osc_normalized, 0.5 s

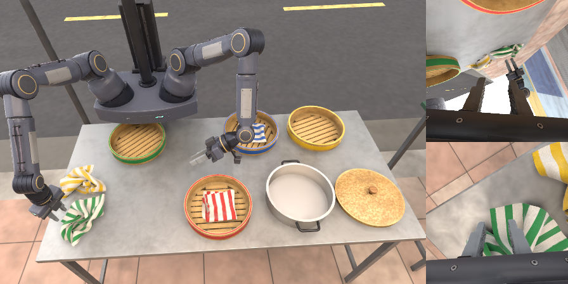R 563 -324 801, -2 1 -100, -90 43 2, 33. L 449 208 925, 14 -88 -45, 89 -8 44, 34. Base. Camera 1113 254 1796, -65 3 -76, 7 100 -2

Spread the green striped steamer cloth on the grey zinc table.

[-0.005, 0.000, -0.070, 0.000, 0.000, 0.000, 0.39, -0.111, -0.167, -0.011, -0.366, 0.164, 0.359, 0.38, 0.000, 0.000, 0.000]
